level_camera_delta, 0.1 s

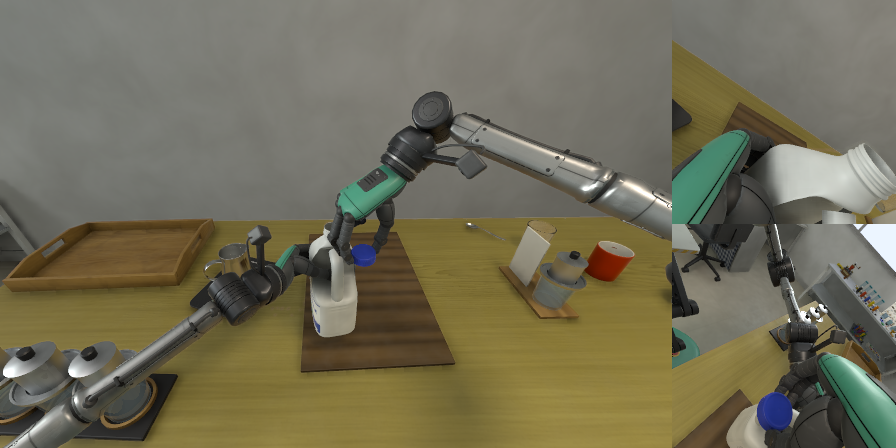R 43 265 341, 0 100 3, -94 1 -34, 32, tips 15 22 124, 24 71 126, 6 67 125, -10 43 56, -22 42 51. L -9 365 434, 92 29 28, 33 -14 -93, 61, tips 6 -5 123, 21 -80 126, 3 -83 126, -12 -87 122, -27 -89 108. Base. Head 0 24. Camera 703, 0 53 85, 100 0 0

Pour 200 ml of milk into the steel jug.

R500499499500500500485t503527491i498483495m500490497r500500500l500500500 L500497499499500500485t511457492i499524495m501517496r500505500l499504501
